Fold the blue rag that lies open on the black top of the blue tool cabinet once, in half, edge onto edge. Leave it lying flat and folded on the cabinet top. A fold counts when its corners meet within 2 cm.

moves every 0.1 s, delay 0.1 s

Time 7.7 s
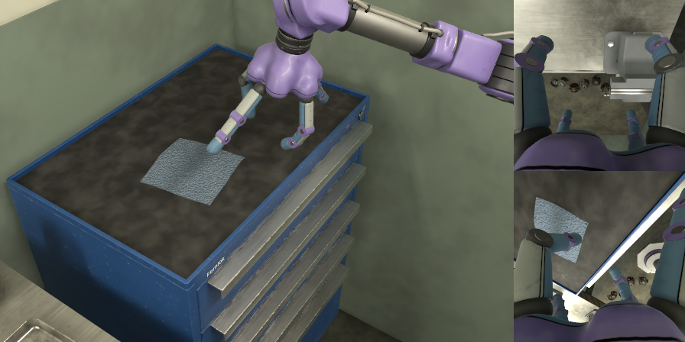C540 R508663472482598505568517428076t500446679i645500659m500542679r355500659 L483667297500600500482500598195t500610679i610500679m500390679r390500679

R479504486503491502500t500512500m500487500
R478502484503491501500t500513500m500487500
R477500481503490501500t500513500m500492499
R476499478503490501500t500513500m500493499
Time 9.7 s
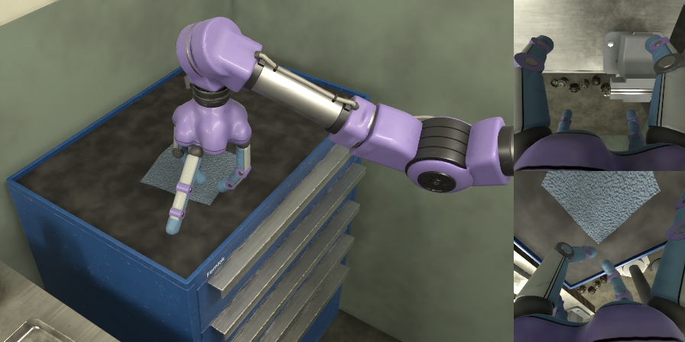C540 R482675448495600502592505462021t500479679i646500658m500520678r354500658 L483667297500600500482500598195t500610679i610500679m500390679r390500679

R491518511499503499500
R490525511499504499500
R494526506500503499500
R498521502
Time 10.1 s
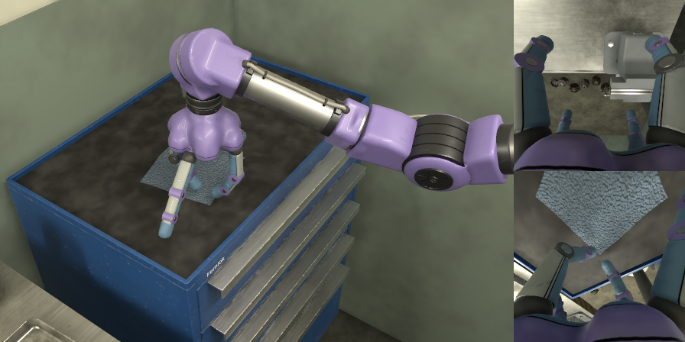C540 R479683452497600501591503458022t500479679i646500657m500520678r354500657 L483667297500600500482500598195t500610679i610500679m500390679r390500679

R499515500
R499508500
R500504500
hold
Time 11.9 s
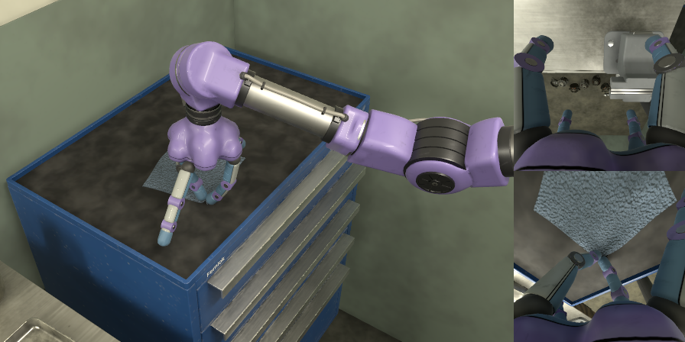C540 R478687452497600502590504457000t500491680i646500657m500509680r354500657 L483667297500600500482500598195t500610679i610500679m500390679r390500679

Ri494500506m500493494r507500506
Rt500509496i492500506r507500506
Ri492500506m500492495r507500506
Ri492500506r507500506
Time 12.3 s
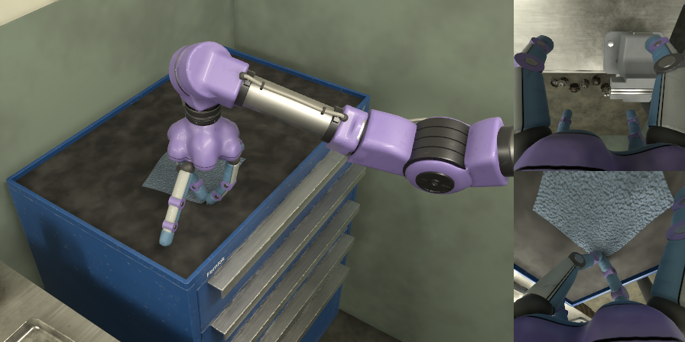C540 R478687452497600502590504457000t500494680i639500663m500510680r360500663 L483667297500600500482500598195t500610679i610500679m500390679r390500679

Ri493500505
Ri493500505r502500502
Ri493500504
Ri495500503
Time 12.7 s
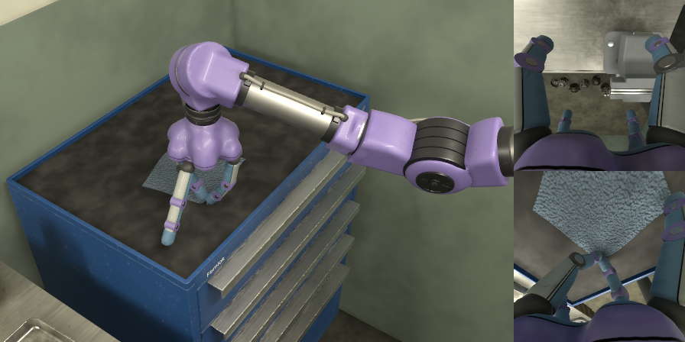C540 R478687452497600502590504457000t500494680i631500669m500510680r365500667 L483667297500600500482500598195t500610679i610500679m500390679r390500679

hold
hold
R501500499
R501495499
R500494500t500502498i505500497m500496497r495500496
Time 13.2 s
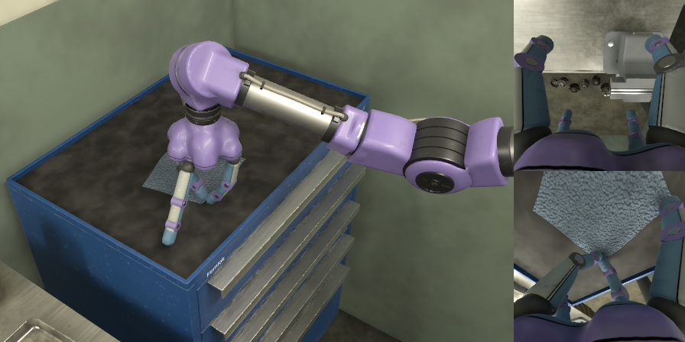C540 R478687452497600502590503457000t500494679i627500671m500510680r367500668 L483667297500600500482500598195t500610679i610500679m500390679r390500679

Rt500492499i513500491m500504498
Rt500485501i516500489m500510499r487500490
Rt500486500i513500490m500511500
Rt500492500i508500493
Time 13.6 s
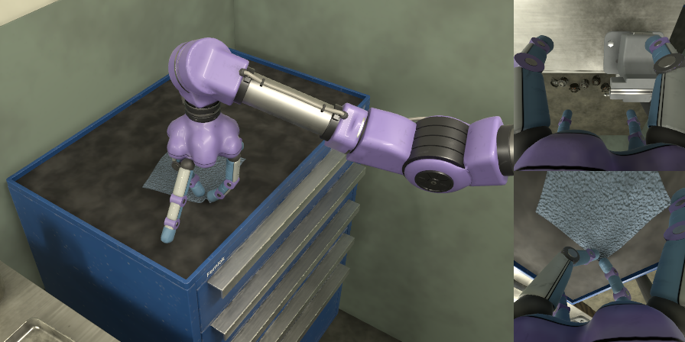C540 R478685452497600502590503457012t500483679i641500662m500515678r361500664 L483667297500600500482500598195t500610679i610500679m500390679r390500679

Rm500504501
Ri503500497
R501499499i503500497r498500498
R502494497500500501500i503500497
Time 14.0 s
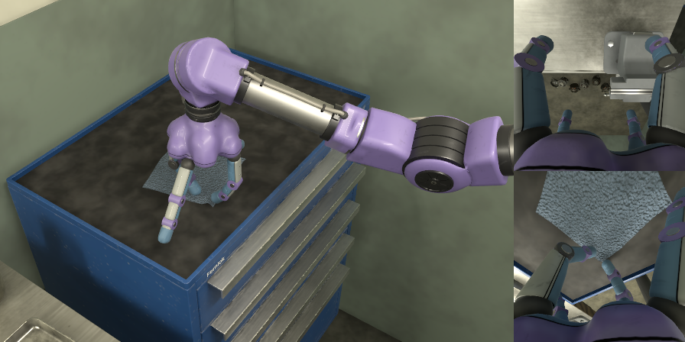C540 R478685452497600502590503457022t500479679i641500662m500521679r355500659 L483667297500600500482500598195t500610679i610500679m500390679r390500679

R503488495i503500497
R503484493i506500495
R504485493500500500500
R504485493i505500496r497500497
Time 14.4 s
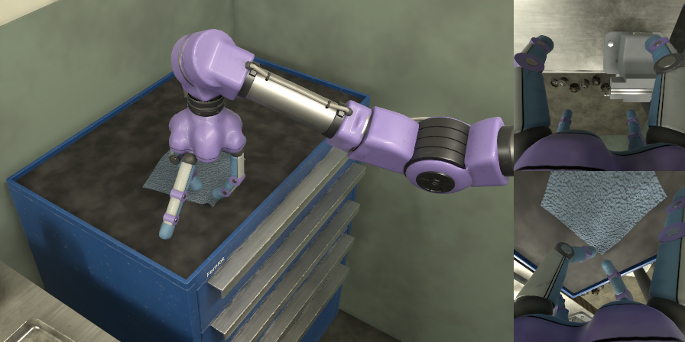C540 R479680450496600502590505457022t500479679i642500662m500521679r356500660 L483667297500600500482500598195t500610679i610500679m500390679r390500679

R504486494500500501500i503500497
R502491496
hold
R499500500500500499500
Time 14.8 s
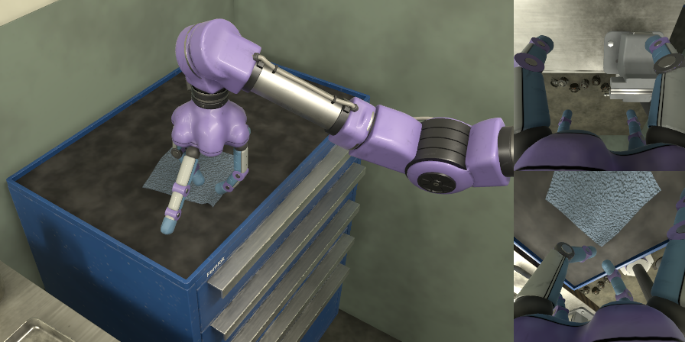C540 R481675448495600502590506457022t500479679i646500658m500521679r356500660 L483667297500600500482500598195t500610679i610500679m500390679r390500679

hold
hold
R498512505500498499500
R497524509499496499500
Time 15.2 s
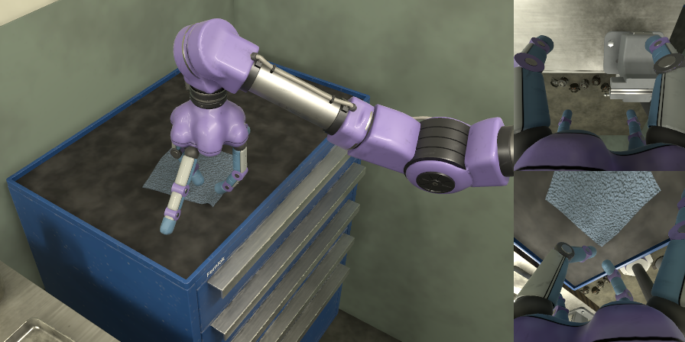C540 R480676448495600502590505458022t500479679i646500657m500521679r356500660 L483667297500600500482500598195t500610679i610500679m500390679r390500679

R498527508499496499500
R499522504
R500516500
R500511499
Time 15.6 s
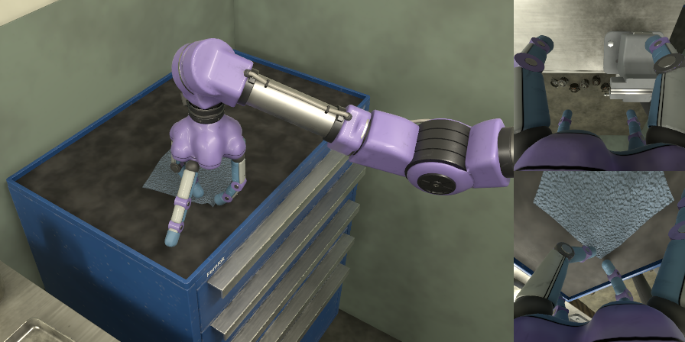C540 R480686451497600501592503461022t500479679i646500657m500521679r356500660 L483667297500600500482500598195t500610679i610500679m500390679r390500679

R500505500
hold
hold
Rt500505500m500496501r498500498
hold
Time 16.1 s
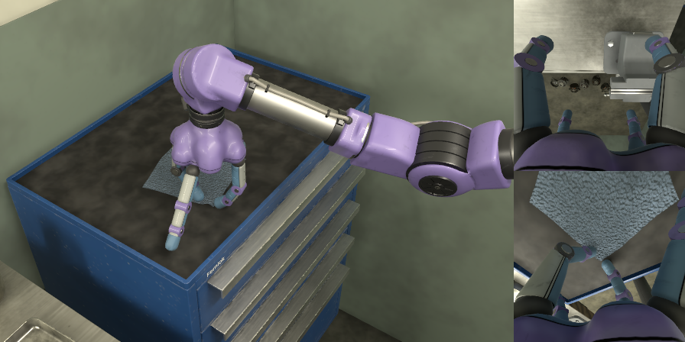C540 R480687451497600501592503461021t500479679i646500657m500520678r356500660 L483667297500600500482500598195t500610679i610500679m500390679r390500679

Rt500505500m500496500
Rt500505500m500495500
Rt500505500
Rt500505500m500496501
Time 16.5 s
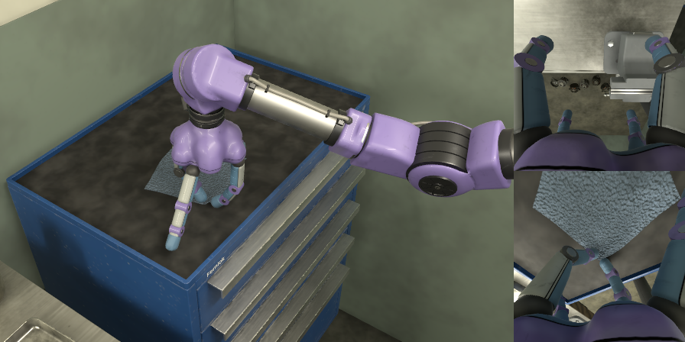C540 R480687451497600501592503461008t500486679i646500657m500514678r357500661 L483667297500600500482500598195t500610679i610500679m500390679r390500679

Rt500505500m500496501
Rt500505500m500496501
Rt500505500m500496501
Rt500507500m500494502
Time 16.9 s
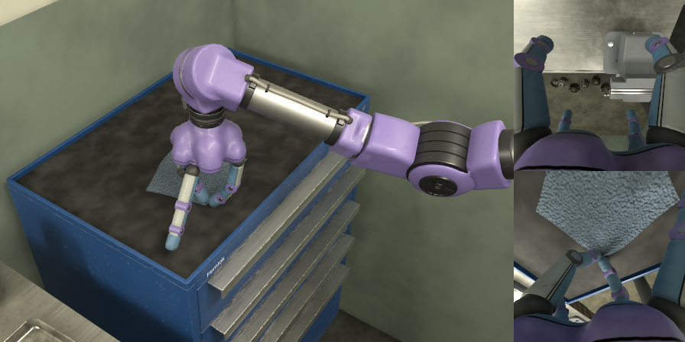C540 R480687451497600501592504461000t500490680i646500657m500510679r357500661 L483667297500600500482500598195t500610679i610500679m500390679r390500679

Rt500505497i499500501m500495498
Rt500511494i494500505m500490495r500500499
Rt500512494i493500506m500490495r503500502
Ri492500506r504500503
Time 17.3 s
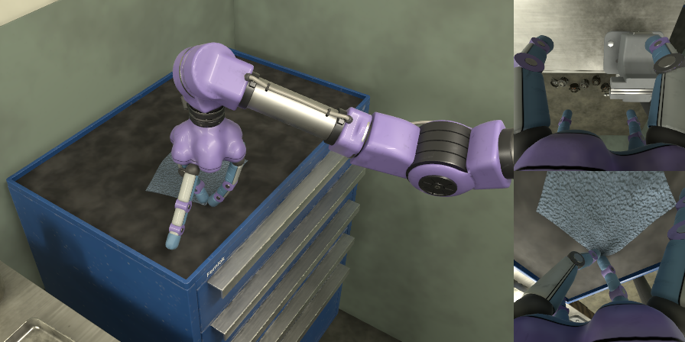C540 R480687451497600501592504461000t500489682i643500660m500508681r360500663 L483667297500600500482500598195t500610679i610500679m500390679r390500679

Ri492500506r502500502
Ri492500506
Ri492500505r499500499
Ri493500505
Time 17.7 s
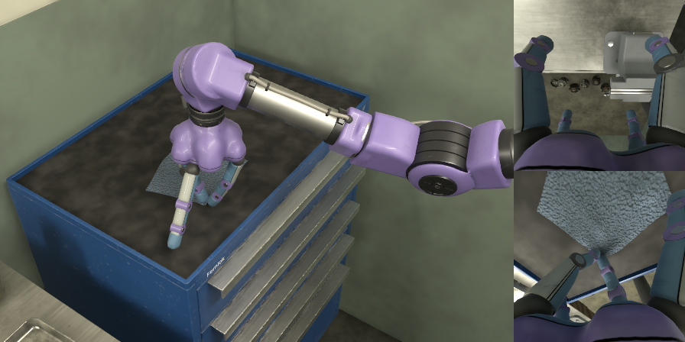C540 R480686451497600501592504461000t500489683i633500667m500507682r364500666 L483667297500600500482500598195t500610679i610500679m500390679r390500679

Ri494500503
Rr503500502
Ri498500501r504500502
Rr504500502
Rr504500502
R500504501r505500503
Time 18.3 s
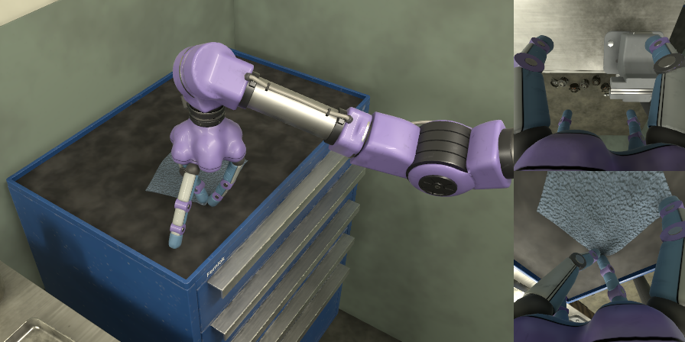C540 R480686451497600501592504461000t500489683i627500671m500507682r370500669 L483667297500600500482500598195t500610679i610500679m500390679r390500679

R501500502
R501493505501500501500
R500485509501500502500
R496479513501500502500
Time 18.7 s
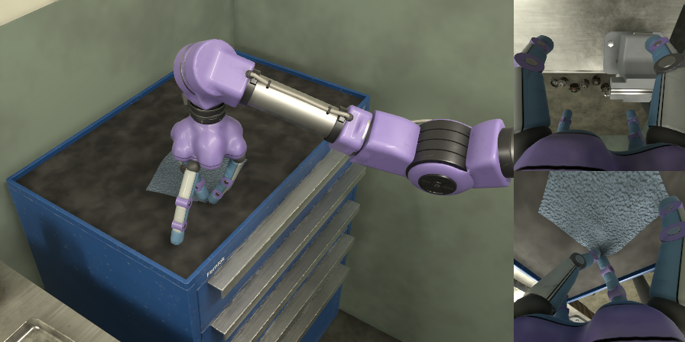C540 R480685452496600502592505462000t500489683i626500672m500508682r374500672 L483667297500600500482500598195t500610679i610500679m500390679r390500679

R490479517501500502500
R485481519501500502500
R482483520501499503500
R482484521501498503500
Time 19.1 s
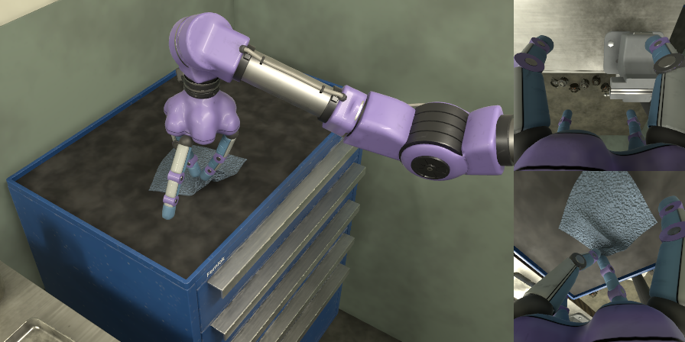C540 R475676459493600503592507462000t500489683i626500672m500508682r374500672 L483667297500600500482500598195t500610679i610500679m500390679r390500679

R482485522502496504500
R483488520502496504500
R486491516502496503500
R490494511
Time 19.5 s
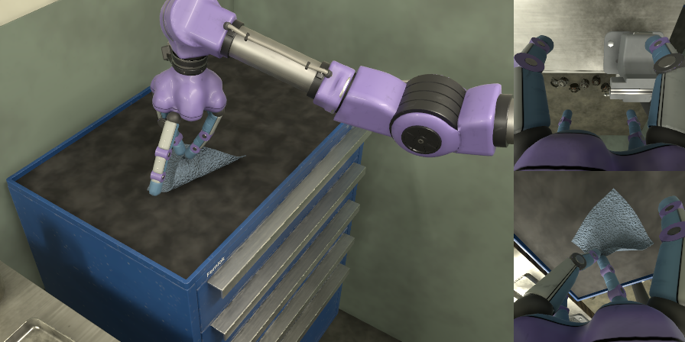C540 R468671468489599503593512467000t500489683i626500672m500508682r374500672 L483667297500600500482500598195t500610679i610500679m500390679r390500679

R495497505501499502500
hold
hold
R500501500
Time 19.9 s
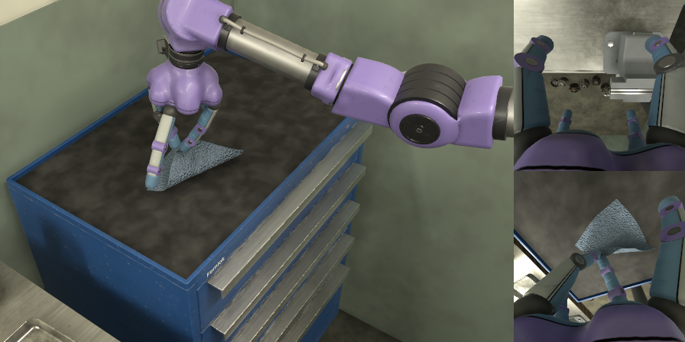C540 R466670470487599504594514468000t500489683i626500672m500508682r374500672 L483667297500600500482500598195t500610679i610500679m500390679r390500679

R498502501
R492505505501500503500
R485508507502499506500
R480512506503499508500
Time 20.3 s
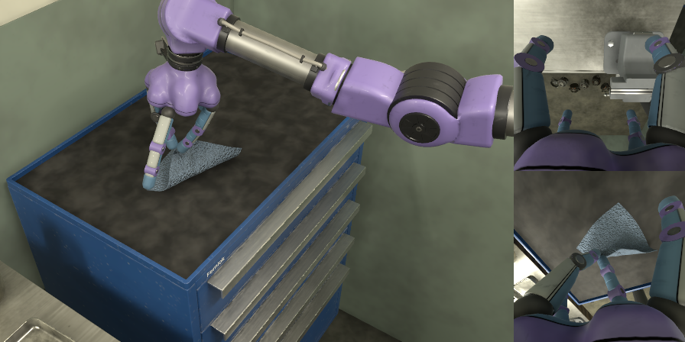C540 R464671472484599505593517469000t500489683i626500672m500508682r374500672 L483667297500600500482500598195t500610679i610500679m500390679r390500679

R478514501503499508500
R479516494502499507500
R480515488502500506500
R483515482502500505500
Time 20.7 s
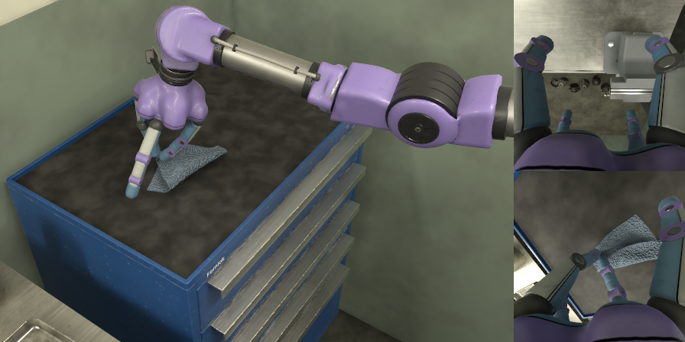C540 R455677471475596508592527471000t500490683i626500672m500508682r374500672 L483667297500600500482500598195t500610679i610500679m500390679r390500679

R486514478501500504500
R491513478501500504500
R495512479
R502510485500500500500
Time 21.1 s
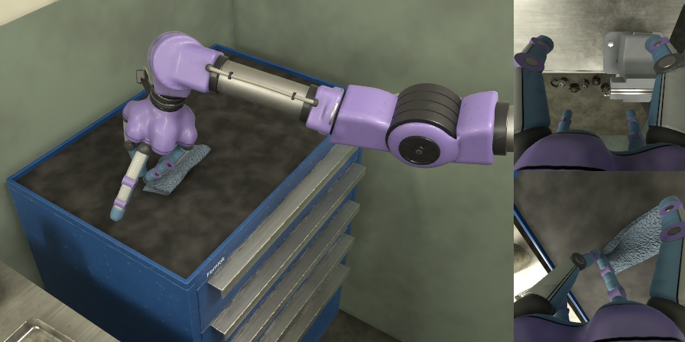C540 R450683462469595510590532471000t500490683i626500672m500508682r374500672 L483667297500600500482500598195t500610679i610500679m500390679r390500679

R506505492499500497500
R505502497
hold
hold
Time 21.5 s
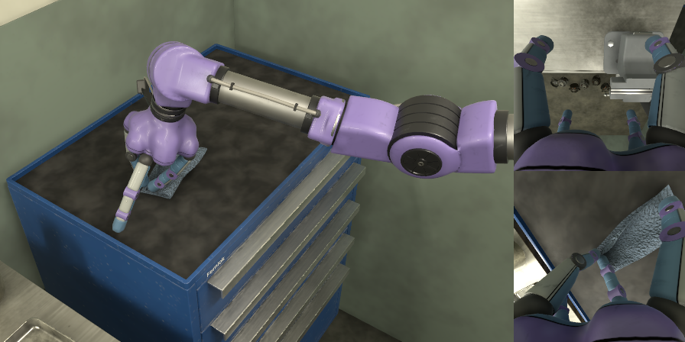C540 R451685459472595509591530471000t500490683i626500672m500508682r374500672 L483667297500600500482500598195t500610679i610500679m500390679r390500679

hold
Rr499500500
Rt500505496i506500497m500496497r494500496
Rt500496496i513500491m500508498r486500490
Rt500490497i516500489m500517500r484500489
Rt500487499i514500489m500514497r487500490
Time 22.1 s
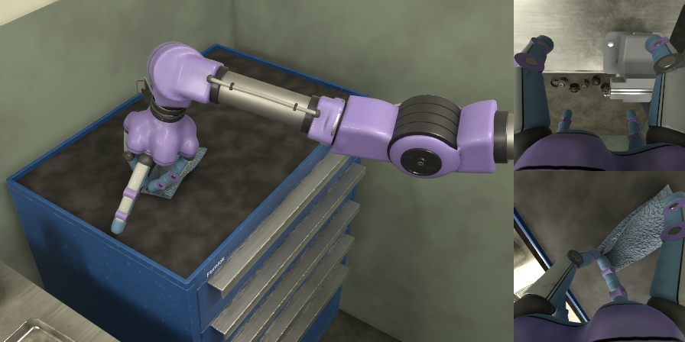C540 R451685459472595509591530471002t500488680i635500666m500510680r365500666 L483667297500600500482500598195t500610679i610500679m500390679r390500679

Rt500493500m500509499r492500494
Rm500502499
hold
R500498500
R500491500
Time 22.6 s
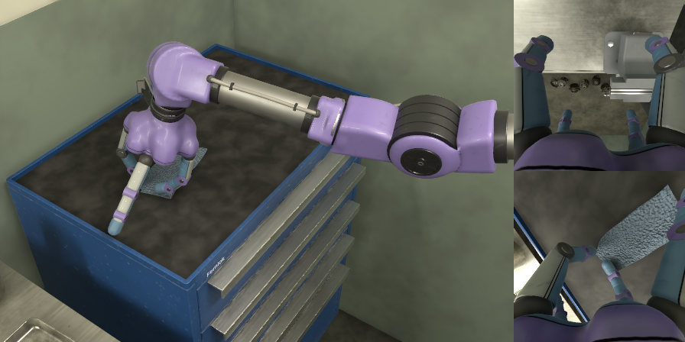C540 R451685459472595509591530471023t500479679i646500658m500521679r354500657 L483667297500600500482500598195t500610679i610500679m500390679r390500679

R501482500500500499500
R502474500499500498500
R506470502499500497500t500493500m500507500
R519472507498500495500t500482500m500519500
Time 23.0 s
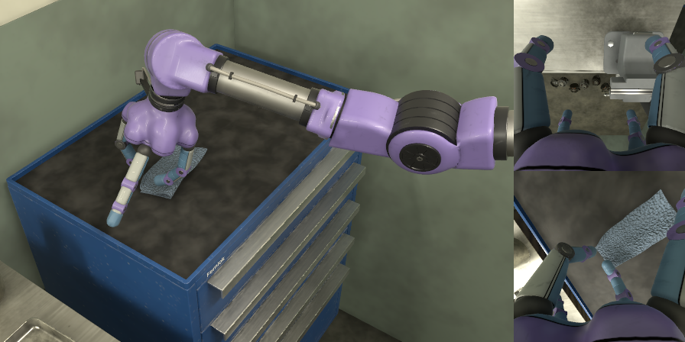C540 R452678459473596509591529471022t500479679i646500658m500521679r354500657 L483667297500600500482500598195t500610679i610500679m500390679r390500679

R532476511498500494500t500483500
R540483515498500494500
R542488515498500494500
R542493515498500494500
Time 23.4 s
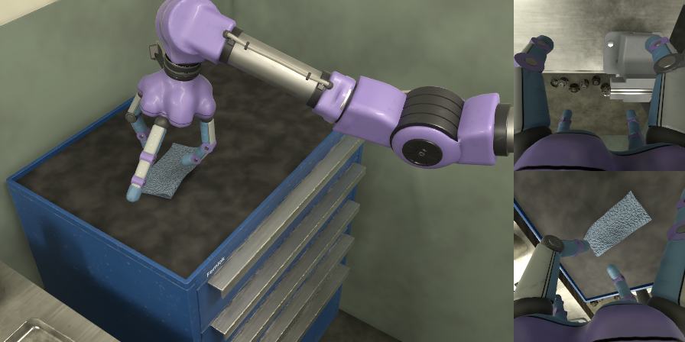C540 R463668463479598507593522470057t500461679i646500658m500538679r354500657 L483667297500600500482500598195t500610679i610500679m500390679r390500679

R540496514498500495500
R534498512498500496500
R526499509499500497500
R515500505499500497500
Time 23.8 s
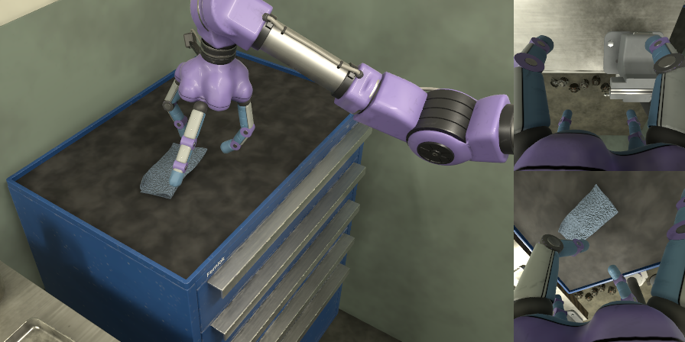C540 R480665468484599505594516470059t500461679i646500658m500540679r354500657 L483667297500600500482500598195t500610679i610500679m500390679r390500679

R505501502
hold
hold
hold
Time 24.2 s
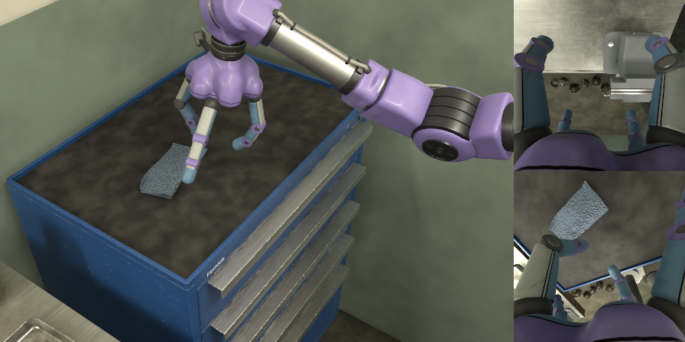C540 R484665469487599504594514470060t500461679i646500658m500540679r354500657 L483667297500600500482500598195t500610679i610500679m500390679r390500679

hold
hold
hold
hold
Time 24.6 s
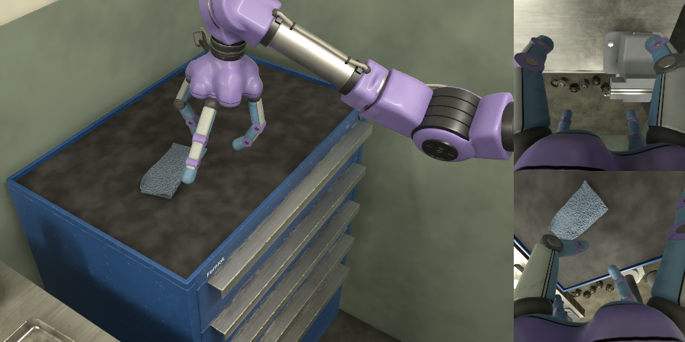C540 R484665469487599504594514470060t500461679i646500658m500540679r354500657 L483667297500600500482500598195t500610679i610500679m500390679r390500679

hold
hold
hold
hold
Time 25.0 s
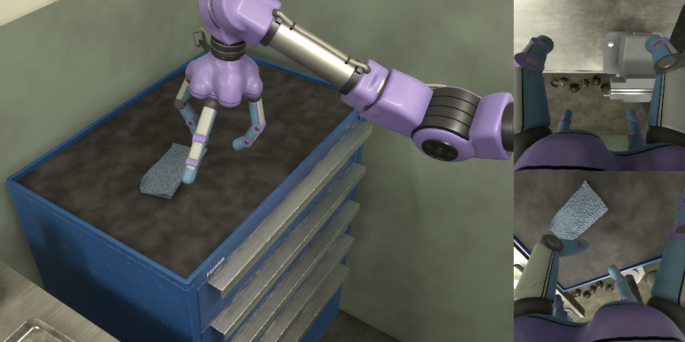C540 R484665469487599504594514470060t500461679i646500658m500540679r354500657 L483667297500600500482500598195t500610679i610500679m500390679r390500679

done
